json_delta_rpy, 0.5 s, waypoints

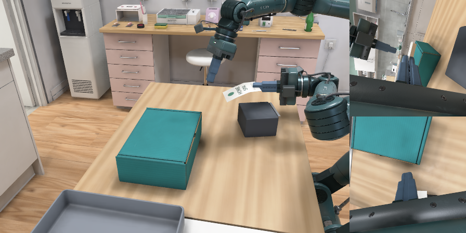R 624 61 1020, 27 27 -92, 44 -89 -13, 0. L 480 22 981, 100 -1 -8, -8 0 -100, 0. Base. Camera 515 982 1411, 21 -84 -50, -97 -22 -3

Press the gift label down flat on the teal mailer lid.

{"right": {"position": {"x": 0.4, "y": -0.5, "z": 0.3}, "rotation": {"roll": 0.0, "pitch": 0.1, "yaw": 0.0}}, "left": {"position": {"x": 0.2, "y": 0.0, "z": -0.8}, "rotation": {"roll": -0.1, "pitch": 0.3, "yaw": 0.0}}, "base": {"forward": 102.0, "left": 72.9, "turn_left": 0.1}}
